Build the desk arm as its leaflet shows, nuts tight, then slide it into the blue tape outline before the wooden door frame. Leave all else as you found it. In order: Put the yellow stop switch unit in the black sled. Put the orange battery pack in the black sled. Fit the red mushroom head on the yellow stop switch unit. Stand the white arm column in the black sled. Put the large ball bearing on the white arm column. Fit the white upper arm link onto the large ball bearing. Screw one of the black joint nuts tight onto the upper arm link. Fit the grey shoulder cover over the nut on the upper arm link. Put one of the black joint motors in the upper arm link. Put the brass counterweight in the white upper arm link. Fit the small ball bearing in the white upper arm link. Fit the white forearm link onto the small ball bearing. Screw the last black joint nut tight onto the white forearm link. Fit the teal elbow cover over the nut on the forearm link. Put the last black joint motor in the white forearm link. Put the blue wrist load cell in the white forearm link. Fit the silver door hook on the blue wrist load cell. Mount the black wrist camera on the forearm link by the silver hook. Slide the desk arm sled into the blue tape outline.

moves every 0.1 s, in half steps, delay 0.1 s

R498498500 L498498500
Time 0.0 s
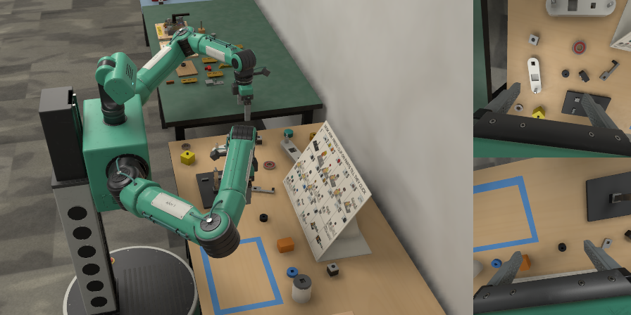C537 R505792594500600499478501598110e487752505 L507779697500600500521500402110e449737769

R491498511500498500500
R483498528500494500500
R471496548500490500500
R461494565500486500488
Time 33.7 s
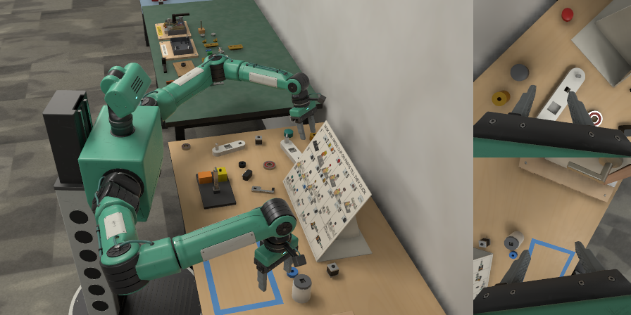C537 R525775487500600500426500433080e436738464 L576808693523594475428499430057e482762754

L577536437489528489500
L572532427489526491500
L570528422491524491500e564522422
L565526416491522493500
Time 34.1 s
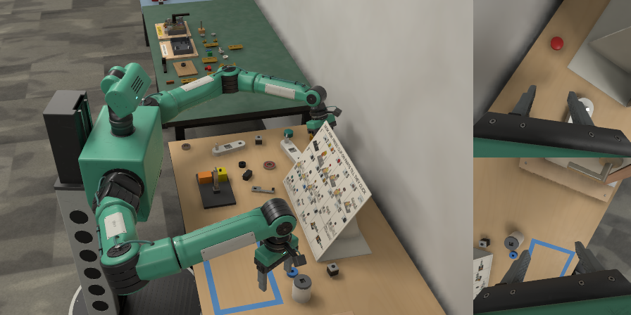C537 R525775487500600500426500433080e436738464 L593816678523590464415500447057e495768740

L559524417491520493500
L548520428491516495500
L536512442494512497500
L521506457496508496500
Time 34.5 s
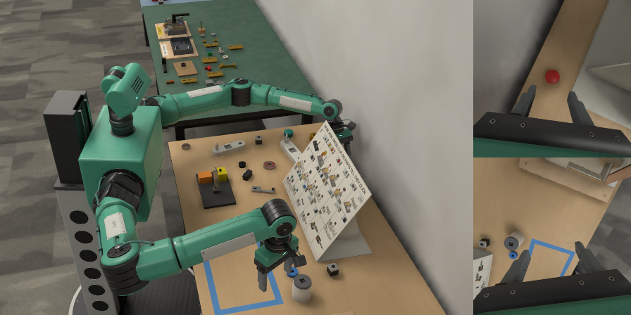C537 R525776487500600500426500433080e436738464 L603821665520588456410500457057e504773726

L513502472498504498500
L507500487
hold
hold
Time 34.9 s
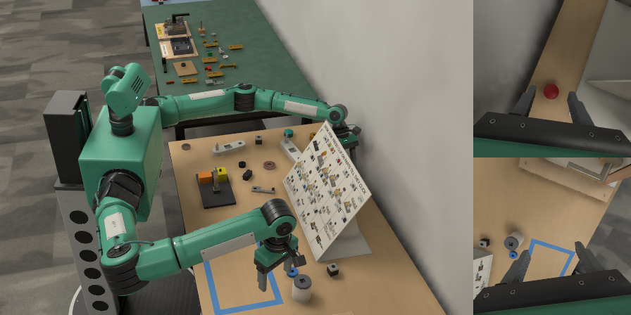C537 R525776487500600500426500433080e436738464 L606822659520587455408500460057e507774718

hold
hold
hold
L496496502
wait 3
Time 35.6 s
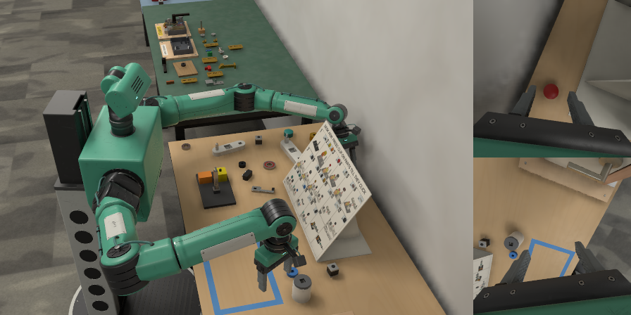C537 R524776487500600500426500433080e436738464 L606822659520587455408500460057e507774719

L500508496
L503518490498502498500
L501524492
L498524498
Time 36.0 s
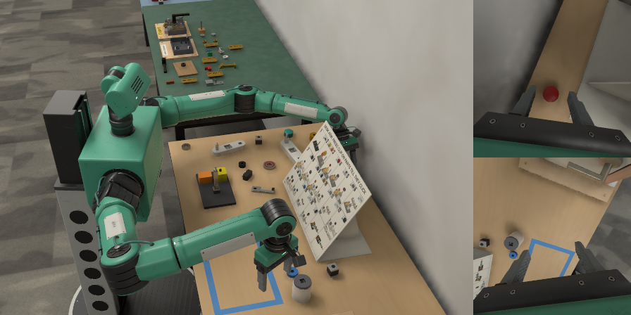C537 R525776487500600500426500433080e436738464 L606825658520586454408500461057e508776717

L498520502e501508492
L498518502e505504489
L498512500
L498508502
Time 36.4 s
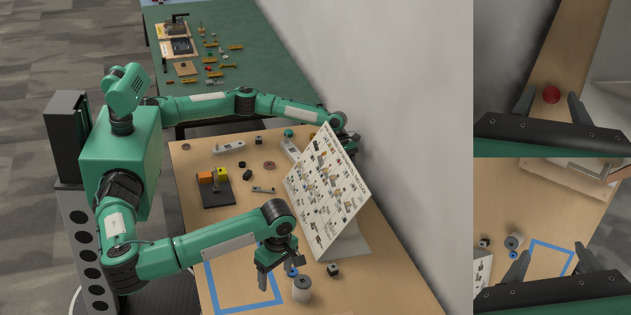C537 R524776487500600500426500433080e436738464 L607830658520586454408500461057e508778717

L496504502
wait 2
L498498502500500500460
L498498502500500500460
L498498500500500500460
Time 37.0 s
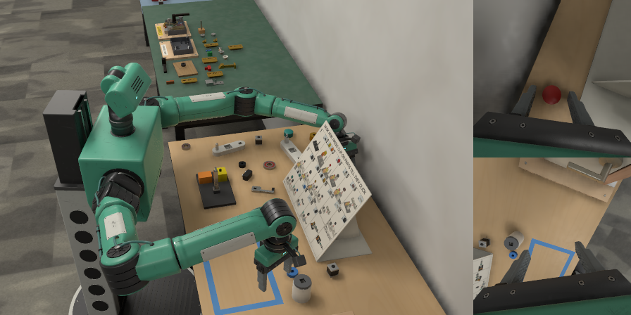C537 R525776487500600500426500433080e436738464 L606830658520586454408500461057e508778717

hold
hold
hold
L498498502500500500460
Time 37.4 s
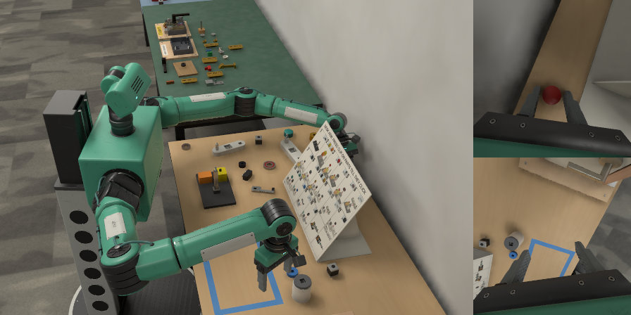C537 R525776487500600500426500433080e436738464 L607830658520586454408500460031e508778717

L498498502500500500490
L496498500500500500490
L496498500500500500490
hold
hold
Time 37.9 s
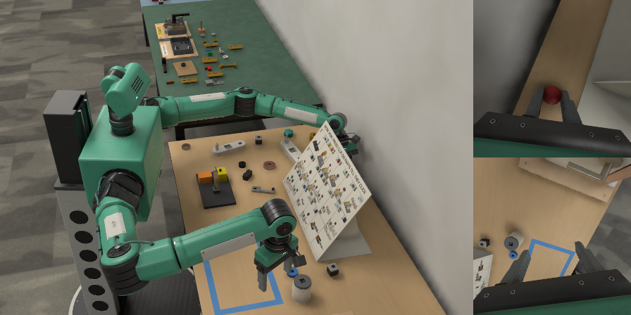C537 R525776487500600500426500433080e436738464 L606830658520587454408500460030e508778717

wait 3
L493480509
L486464518500502500500
L472460537500506500500
L458462559498508500500
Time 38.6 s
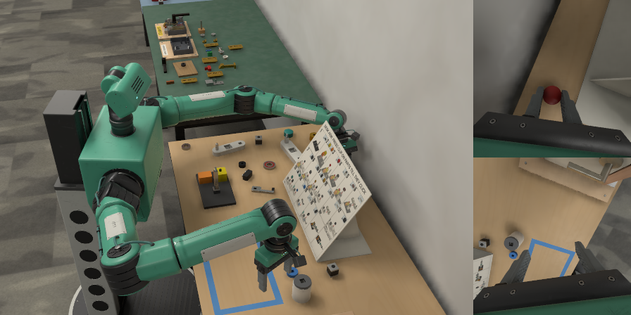C537 R525776487500600500426500433080e436738464 L605826660519587454408500462030e506776722

L446466575498512500500
L437472580500514500500e458488573
L430476578500516500500
L426478577498516502500
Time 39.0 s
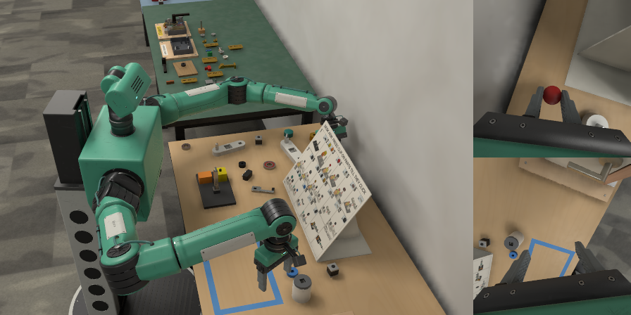C537 R525775487500600500426500433080e436738464 L593819676516586452405501470030e495773740

L424484573498518502500
L420486572500520502500
L415486566500520502500e442494557
L410486560500520500500e438494555
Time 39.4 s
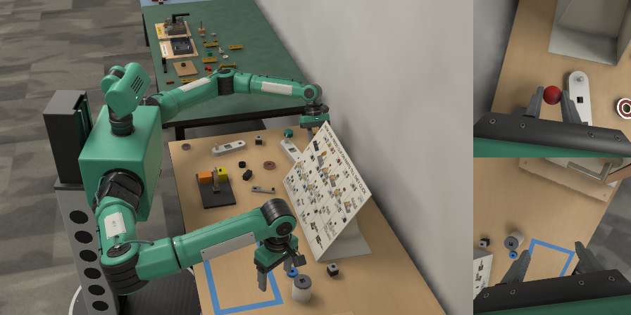C537 R525776487500600500426500433080e436738464 L576816693509587451401500483030e481773755

L405488549500522500500e435496552
L400490542498524502500e431498548
L396490528498524502500
L391492516500524502500
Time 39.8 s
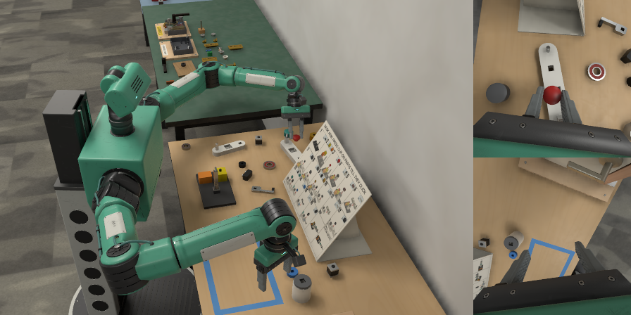C537 R524776487500600500426500433080e436738464 L558813702502586450400501497030e469772764

L391492500500524502500
L394492486498526502500
L398494469498526502500
L401496457500524500500
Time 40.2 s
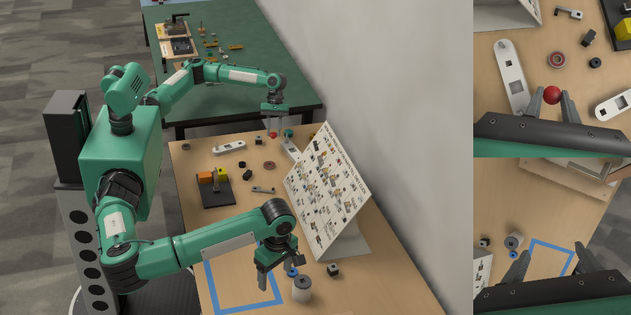C537 R524775487500600500426500433080e436737464 L532812702491586450402500518030e452772773

L405496446500522500500e473494511
L411496440498522502500e485490508
L414498431498520502500e498494500
L419498427500518500500e507504495
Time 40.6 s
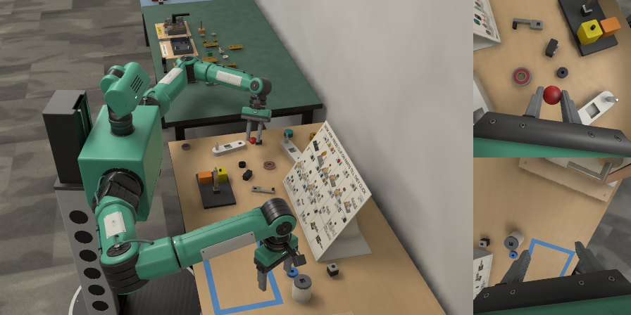C537 R524776487500600500426500433080e436738464 L512811691483586453406500534030e447771775

L425498422500518500500e523504491
L431498421498516502500e533500488
L434498417498516502500
L439498420498514500500
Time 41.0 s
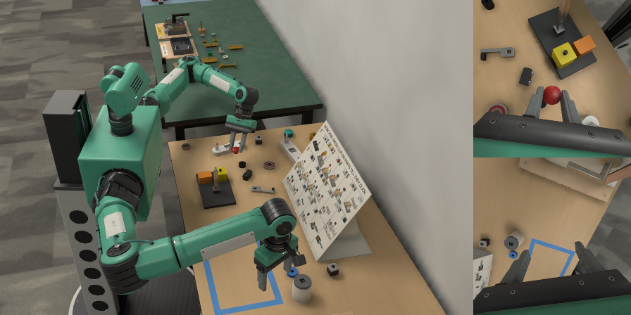C537 R524775487500600500426500433080e436737464 L497811676478587455410500544030e451771773

L450500433498512500500
L462500448500510500500
L474498463500506500500
L481498476
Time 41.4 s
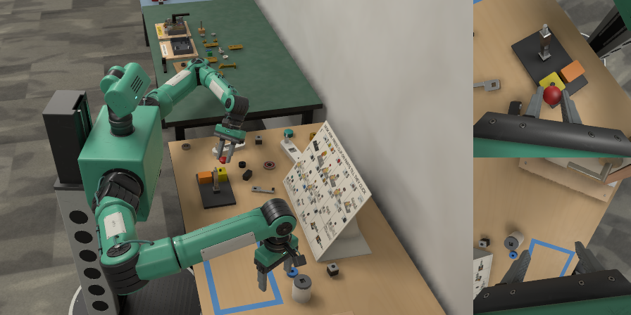C537 R525776487500600500426500433080e436738464 L486811661474587457415500552030e461772769

L491500489498502500500
L496500496
L498498500
hold
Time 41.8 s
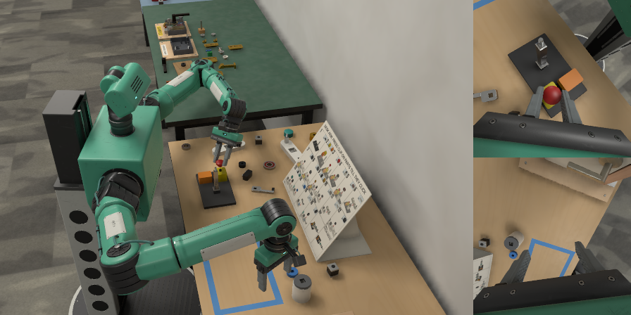C537 R524776487500600500426500433080e436738464 L484811657473586457416500554030e464772767

L500500502
L500508502
L498516504502500500500
L498516502
L498514500
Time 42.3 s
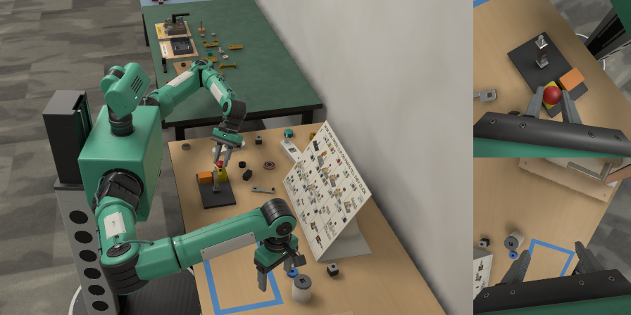C537 R524776487500600500426500433080e436738464 L484814658473587458416500554030e464773767

L498516500
L498516502
L500510502
hold
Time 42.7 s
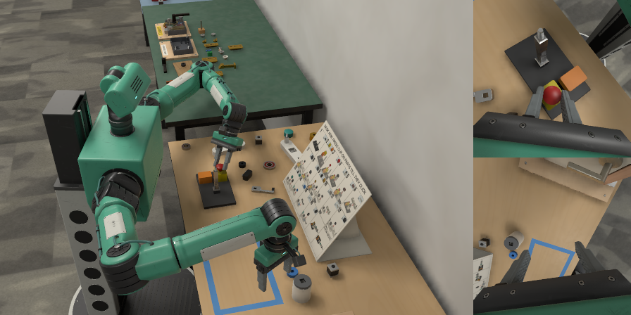C537 R524775487500600500426500433080e436738464 L484816657473586457416500554030e464774767

hold
hold
L500512502
L500518502
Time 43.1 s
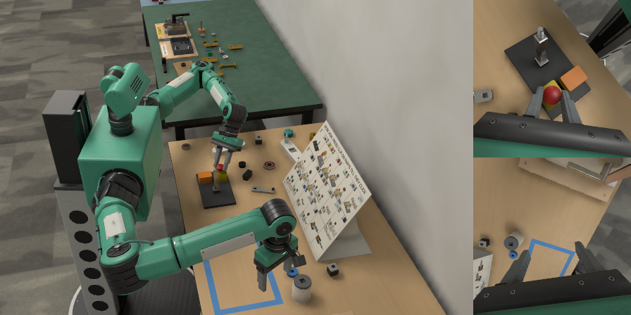C537 R524776487500600500426500433080e436738464 L484817657472586458416500554030e464775767

L500520502
L500518504e502498498
L500520504
hold
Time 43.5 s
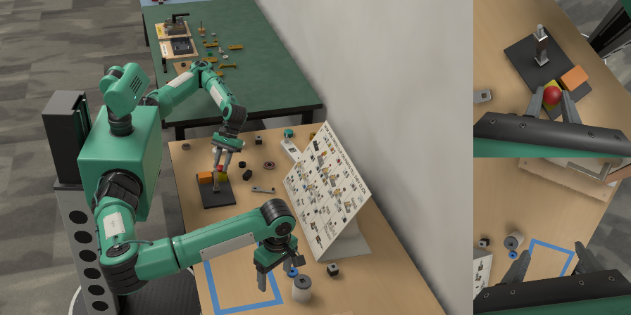C537 R524776486500600500426500433080e436738464 L484818657472586457416500554030e463774768

hold
L500512502
L500508502
L500504502
L500502502
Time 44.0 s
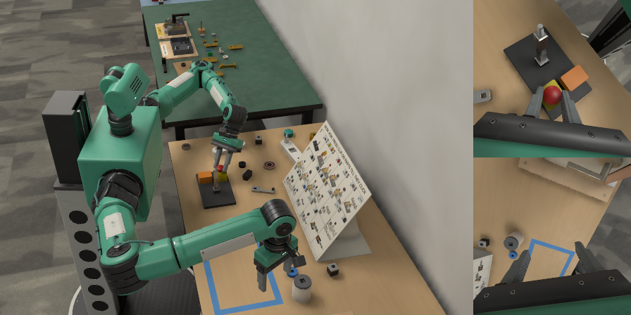C537 R524776487500600500426500433080e436738464 L484818657472586457416500554030e464774767

hold
hold
L500502502502498500511
hold
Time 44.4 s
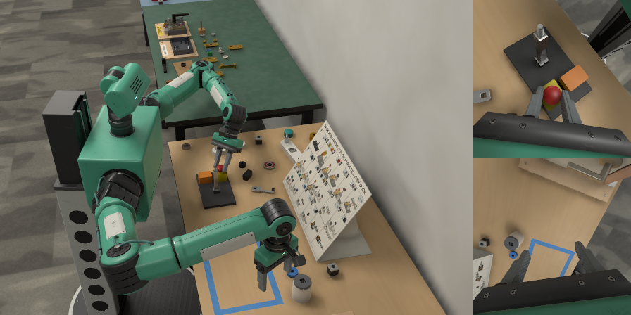C537 R524775487500600500426500433080e436738464 L484818657472586458416500554030e464774767

L500500500500500498500
L498498500
hold
hold
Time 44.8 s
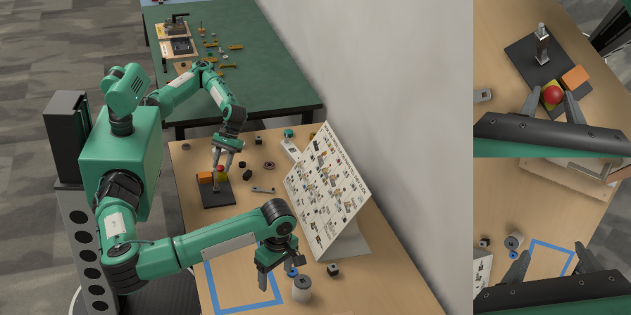C537 R525775487500600500426500433080e436738464 L484818657473587458416500554041e464774767

hold
hold
hold
L498500500
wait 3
L498480500
L504460504502500500500
L528454515507500495500
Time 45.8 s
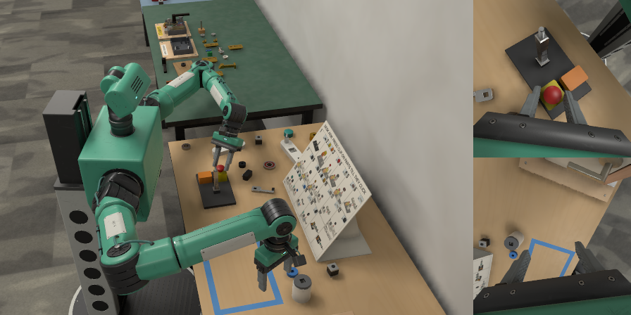C537 R525775487500600500426500433080e436738464 L484815657473587458416500554041e464774767

L555462528515500490526
L579488539521500488500
L594514546526500485532e532486480
L596530549526500483500
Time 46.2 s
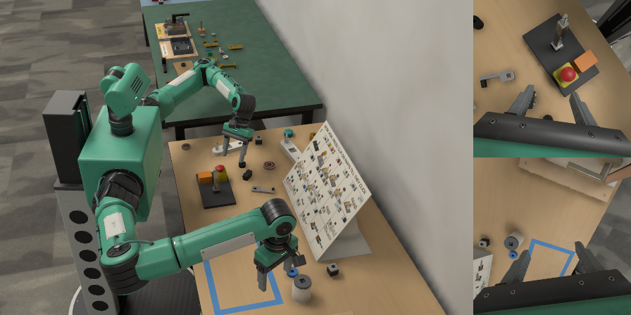C537 R524776487500600500426500433080e436738464 L499810664480593469416500554074e468770765

L596538549526502483500
L592546548526500483500
L588546544524500483500
L573540538521500486500e526502481
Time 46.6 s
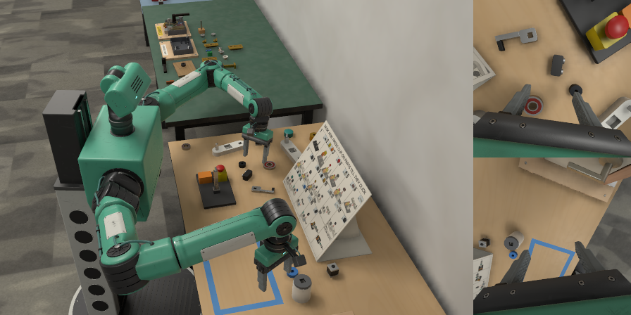C537 R525776487500600500426500433080e436737464 L522820675493599490416500554074e475770760

L558534530517500488500e522498483
L539524522513500490500
L524516515507500495500
L511508507504500498500
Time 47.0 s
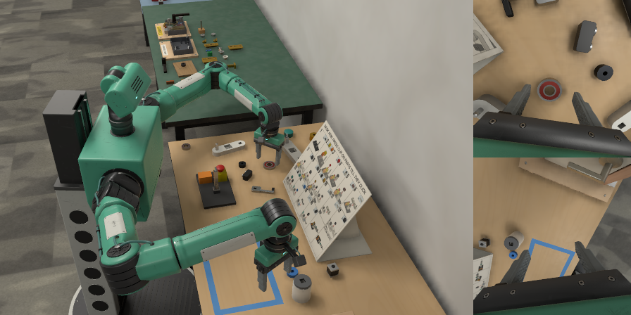C537 R525776487500600500426500433080e436738464 L532826680499600499416499554074e478770757

L502502502502500498500
hold
hold
R505510511500498500500
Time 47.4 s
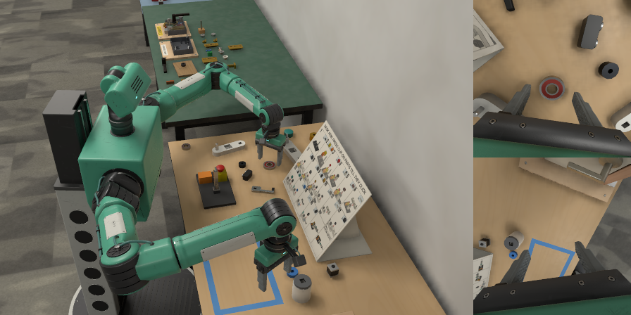C537 R524776487500600500426500433080e436738464 L533826680500600500416500554074e479770757

R515524524500496500500
R522536536500496500500
R527546545500494500500
R534554552500492498500e546510513
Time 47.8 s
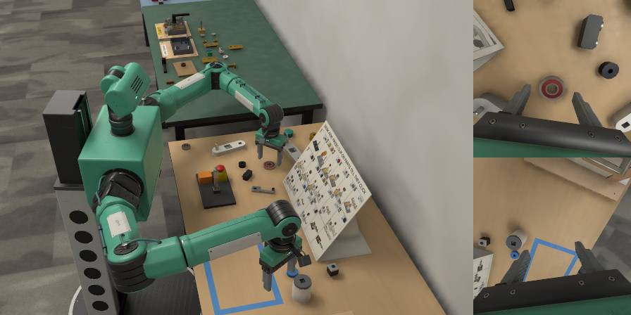C537 R529784494499600500428500430080e441737466 L533826680500600500416500554074e479770757

R537560558500492498500e554514516
R539564560500490500500
R539562558500490500500
R537560558500492498500
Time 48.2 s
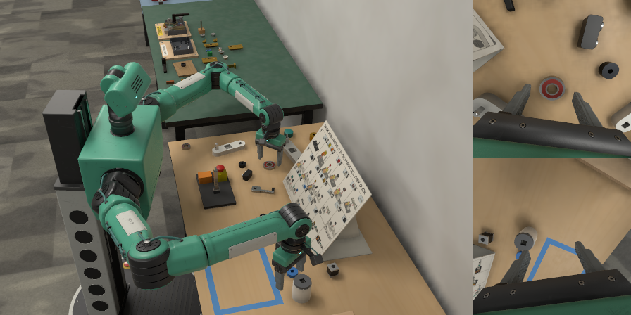C537 R537796505499600500433499426080e450739469 L533826680500600500416500554074e479770757

R534558554500492498500
R529546545
R522534534502496498500
R515524522502496498500
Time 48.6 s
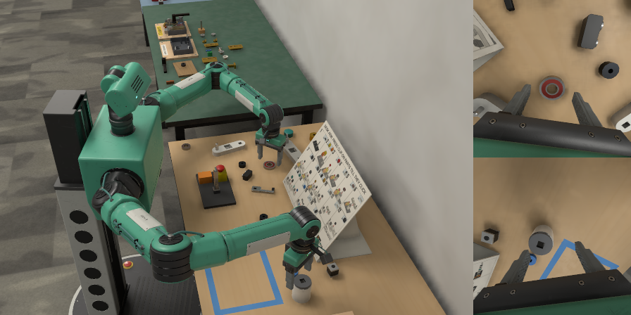C537 R545808516499600500437499423080e461741474 L533826680500600500416500554074e479770757

R508516515500496500500
R503506510
hold
hold
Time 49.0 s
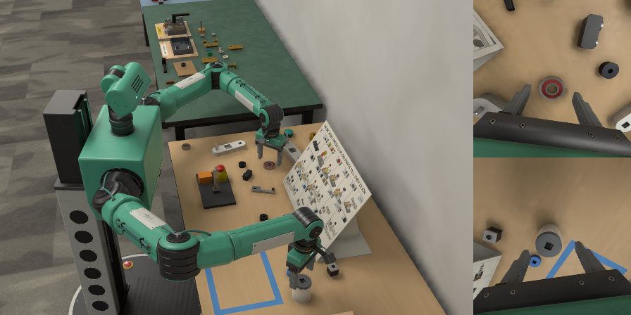C537 R547811519499600500438499421080e465742477 L533826680500600500416500554074e479770757

hold
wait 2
R498498496
Re500494504
hold
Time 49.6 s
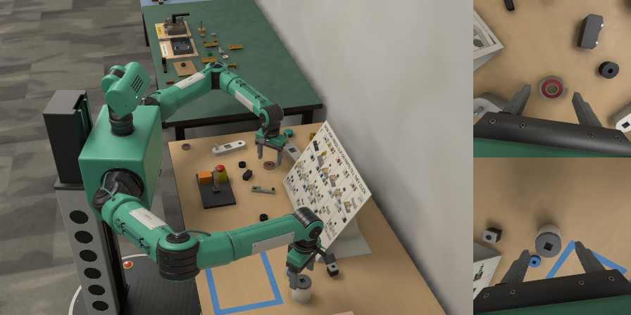C537 R547811518500600500438500421080e465741477 L533826680500600500416500554074e479770757

hold
hold
R503508508
R506520513500500498500
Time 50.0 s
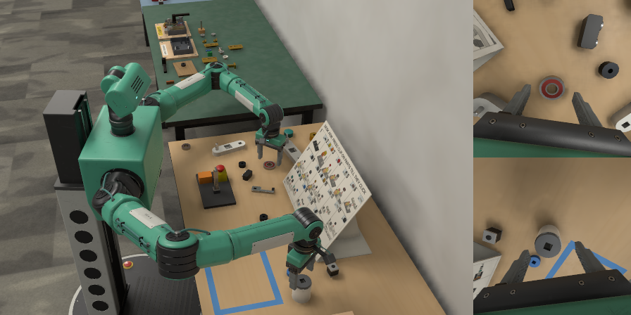C537 R547812519500600500438500421080e465741477 L533826680500600500416500554074e479770757

R505524509
R500522502
R498522500
R498522500
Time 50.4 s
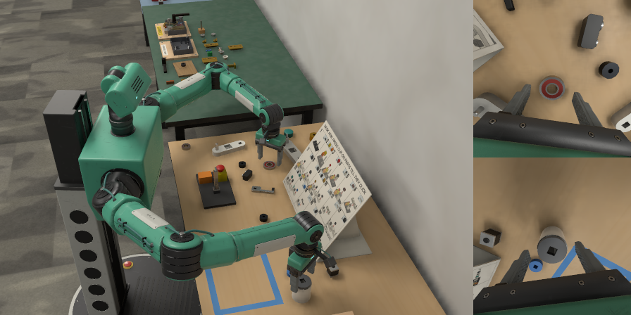C537 R548817520500600500438500421080e467743478 L533826680500600500416500554074e479770757

R498520500
R498518500
R498514500
R498508500
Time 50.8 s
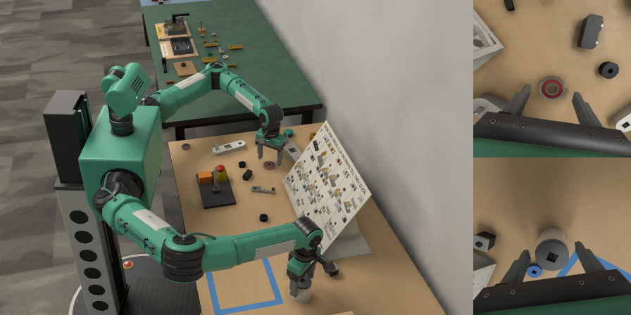C537 R548822520500600500438500421080e468745478 L533826680500600500416500554074e479770757

hold
hold
R498498500500500500460
R498498500500500500460
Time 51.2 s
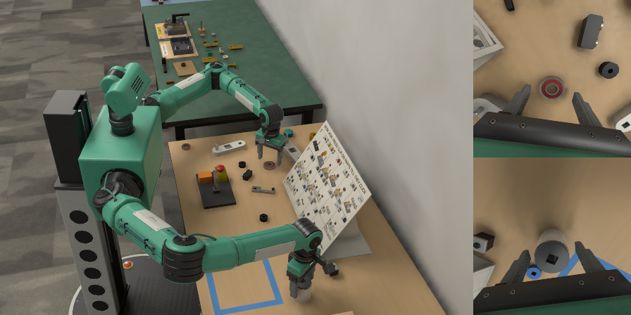C537 R548823520500600500438500421079e468745478 L533826680500600500416500554074e479770757

R498498500500500500460
R498498500500500500460
R498498500500500500490
R498498500500500500490
R498498500500500500490
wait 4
R495480507500498500500
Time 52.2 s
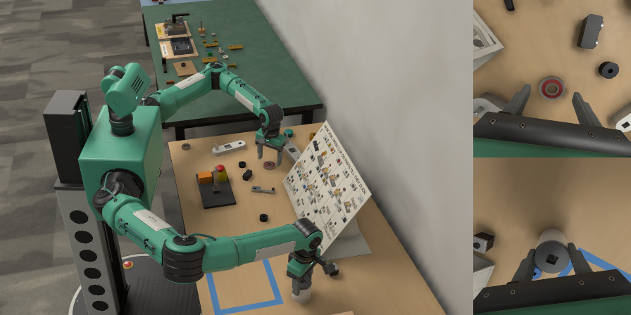C537 R548823520500600500438500421055e468745478 L533826680500600500416500554074e479770757

R488460517500494500500
R478450539500488498500
R466448558500480500500
R456450575500474500500e504470514
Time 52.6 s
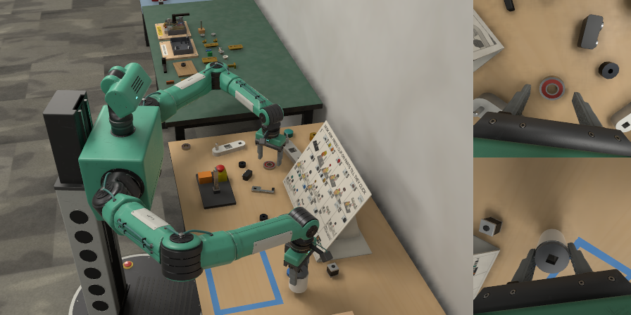C537 R543813528501600500446500416055e466741478 L533826680500600500416500554074e479770757

R451454586500470500500e506468517
R450458588500468502500e510472519
R448460588500468502500e515476522
R448464590502468500500e517474526
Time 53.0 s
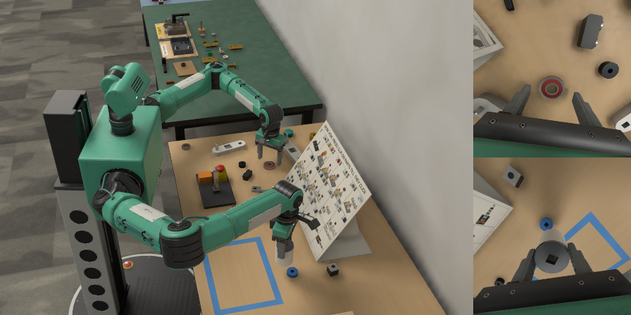C537 R533804547501600499468500405055e468735482 L533826680500600500416500554074e479770757

R448466590502470500500
R448468592500468500500
R448470590500468502500
R448470592500468502500
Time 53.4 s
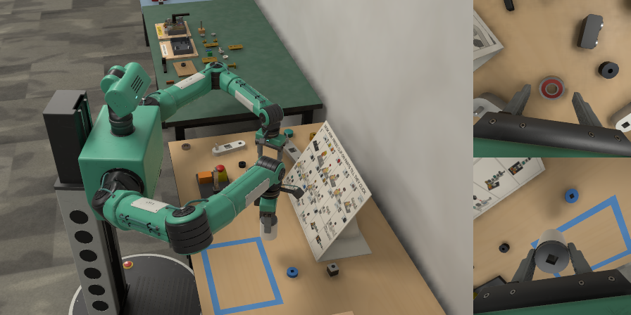C537 R523798565501600500489500401055e471730487 L533826681500600500416500554074e479770757

R446472591502468500500e530474551
R446474593502468500500e528470555
R446474591502468500500
R446476593500468500500
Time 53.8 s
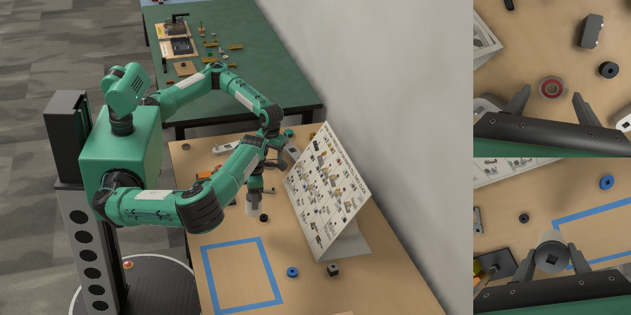C537 R511793585501600500513500401055e477724498 L533826681500600500416500554074e479770757

R446478593500468500500
R446480593500468502500
R444480593502466500500e529480579
R446482591502468500500e525480582
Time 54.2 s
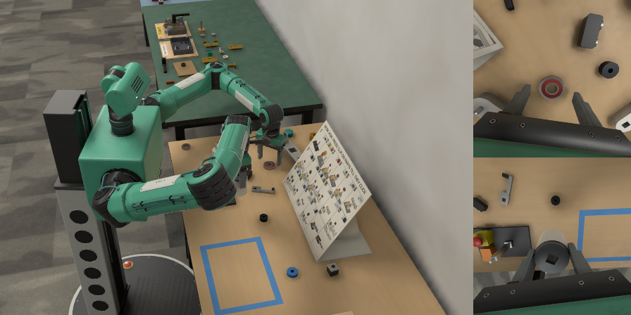C537 R500789606500600499538499407055e484718513 L533826681500600500416500554074e479770757

R444484593502468500500e524484586
R446488593502468500500e522490590
R447492586500468500500e520494586
R456496573500472500500e517500577
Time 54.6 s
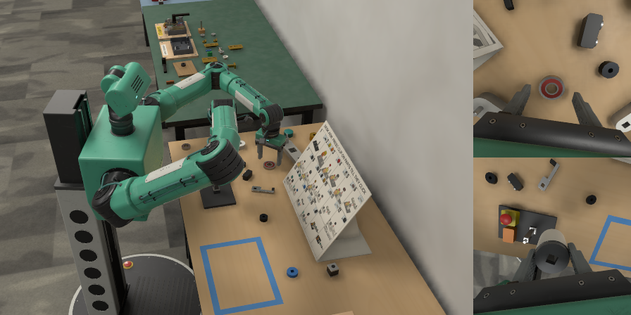C537 R488786626501600500560499420055e489714533 L533827681500600500416500554074e479770757

R466500554502480500500e510502557
R474502537502486502500
R483502524502490500500
R491500511
